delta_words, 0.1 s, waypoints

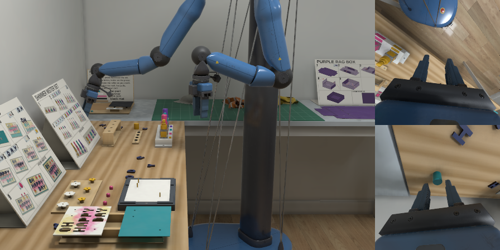R -504 483 2221, -32 94 -12, 35 0 -94, 38. L 52 377 1755, 0 100 0, 51 0 -86, 40. Base. Camera 536, 0 23 97, 100 -1 0

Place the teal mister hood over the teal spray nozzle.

R down 6 tipaway 0 L right 0 tipaway 0 B500500500
